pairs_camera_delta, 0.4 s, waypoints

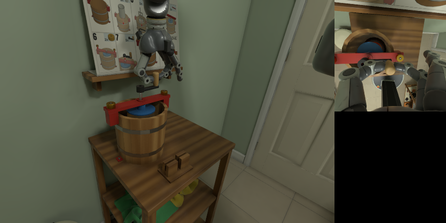R -42 -116 611, -5 80 60, 76 -36 54, 17, tips 0 -23 157, 30 96 176, 0 17 159, -30 96 176. Base. Camera 438, 5 -90 -42

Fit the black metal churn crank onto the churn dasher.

position x=+0 y=+6 z=+6 grip=-14 thumb thumb_x=+0 thumb_y=+8 thumb_z=-4 index index_x=+0 index_y=+0 index_z=+0 middle middle_x=+0 middle_y=-12 middle_z=-6 ring ring_x=+0 ring_y=+0 ring_z=+0 | base forward=+1 left=+0 turn_left=+0.0
